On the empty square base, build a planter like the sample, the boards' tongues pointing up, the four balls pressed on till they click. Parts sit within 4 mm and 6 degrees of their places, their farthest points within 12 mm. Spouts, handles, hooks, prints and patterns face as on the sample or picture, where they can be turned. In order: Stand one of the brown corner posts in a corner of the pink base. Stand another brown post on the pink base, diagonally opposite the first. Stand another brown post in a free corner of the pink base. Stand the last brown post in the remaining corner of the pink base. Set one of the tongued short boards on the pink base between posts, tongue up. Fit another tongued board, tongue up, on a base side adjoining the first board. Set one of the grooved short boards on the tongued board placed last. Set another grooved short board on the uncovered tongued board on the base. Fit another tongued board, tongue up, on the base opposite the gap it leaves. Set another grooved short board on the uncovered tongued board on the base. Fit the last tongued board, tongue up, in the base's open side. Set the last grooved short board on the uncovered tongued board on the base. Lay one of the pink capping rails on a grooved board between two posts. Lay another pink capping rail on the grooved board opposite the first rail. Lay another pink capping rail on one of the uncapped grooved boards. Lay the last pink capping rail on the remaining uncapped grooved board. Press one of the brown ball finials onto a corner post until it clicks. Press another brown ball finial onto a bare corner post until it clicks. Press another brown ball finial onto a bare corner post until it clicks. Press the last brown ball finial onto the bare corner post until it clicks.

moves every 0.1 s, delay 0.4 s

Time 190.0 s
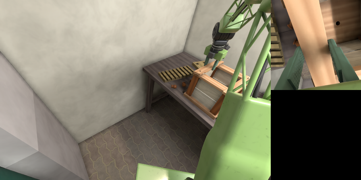C545 R625628425511599503555496417046e587492339

R501505501
R500505501
R499506502501500501500
R498507502503500502500
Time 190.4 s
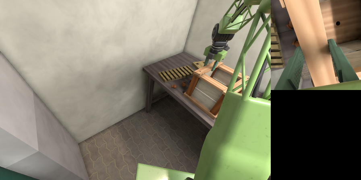C545 R625629425511599502555496417046e587492340

R499508502505500504500
R499509501507500505500
R499511501507500505500
R499513500
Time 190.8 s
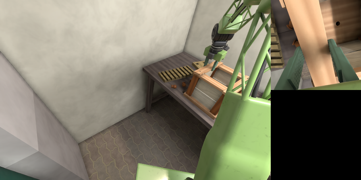C545 R625629426511599502555496417046e587493341

R499514500
R499514500
hold
hold
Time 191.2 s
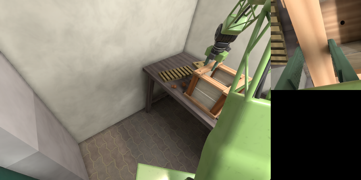C545 R625629426506599509555504417046e588491338

R499509500
R499503500
R499497500
R500490500
R500486500
R500487500
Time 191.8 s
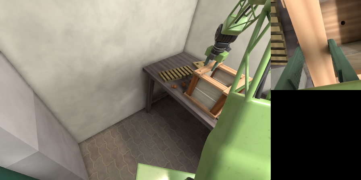C545 R625629426507599510555504417046e588491338

R500494500
hold
hold
hold
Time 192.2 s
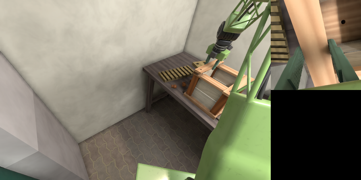C545 R624625426505599511555506417046e588490335

R500501500499500496500
R500503500498500493500
R500506500497500494500
R502508499496500495500
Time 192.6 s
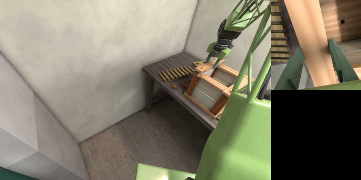C545 R624623426505599511555506417046e588489334

R501509500
R499509500498500499500
R500507499
R500506499
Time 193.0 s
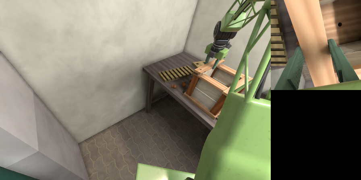C545 R625625426513599507555499417046e586490336

R500504499
R500504499
R500504500
R501505501
